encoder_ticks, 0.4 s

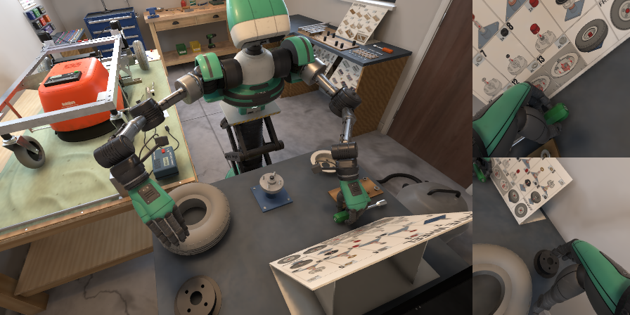R joints 86 64 -55 64 93 -77 -30, 599 -460 190, 0 0 -100, 89 46 0, 96, tips 15 -10 124, 21 99 126, 4 104 126, -12 104 122, -28 102 103. L joints 74 19 -66 69 39 -67 44, 674 57 20, 0 -1 -100, -100 7 0, 14, tips 15 -27 125, 15 -69 125, 7 -43 71, -10 -40 63, -21 -40 57. Torso joints 225. Base. Camera 950 -368 690, -70 19 -69, 33 94 -7
3028,2772,1427,2779,3102,1169,1702,96,15,-10,124,21,99,126,4,104,126,-12,104,122,-28,102,103,2893,2265,1299,2837,2490,1285,2546,14,15,-27,125,15,-69,125,7,-43,71,-10,-40,63,-21,-40,57,225,0,0,2048

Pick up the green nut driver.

3028,2772,1427,2779,3102,1169,1703,96,15,-10,123,21,103,125,4,104,126,-12,104,122,-28,102,103,2909,2259,1295,2841,2482,1257,2544,10,15,-29,124,15,-66,124,7,-43,70,-10,-40,63,-21,-40,57,225,0,0,2048
